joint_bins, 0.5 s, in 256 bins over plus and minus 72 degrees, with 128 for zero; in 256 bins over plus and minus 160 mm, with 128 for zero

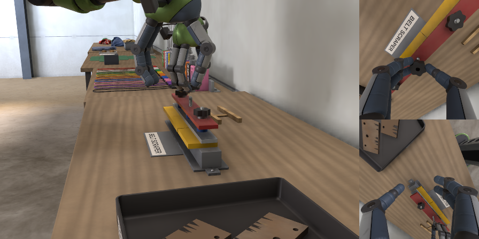R joints 5 -18 124 -16 -69 -155, 403 -281 191, 0 0 -100, -87 49 0, 60, tips 0 -39 145, 12 38 146, -12 38 147. L joints -41 11 84 -39 -86 -103, 481 -39 137, 1 0 -100, 81 59 1, 23, tips 0 20 144, 12 -20 146, -12 -21 146. Torso joints 834. Base. Camera 307 -892 280, 16 95 -25, 98 -17 -1

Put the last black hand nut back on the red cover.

128 128 128 128 128 128 122 128 128 128 128 128 128 128 128 128 128 128 128 128 128 128 17 128 128 128 128 128 128 128 128 128 128 128 128 128
